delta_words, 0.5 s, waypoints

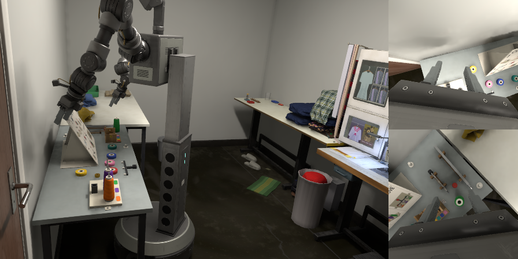R -531 538 2068, -45 89 10, 20 0 98, 68. L -522 396 1195, -49 87 8, 15 0 99, 53. Base. Camera 750, 3 31 95, 100 -9 0

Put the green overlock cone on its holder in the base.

R right 35 down 72 away 3 tipnear 1 ccw 5 tipright 4 L right 0 B500500500
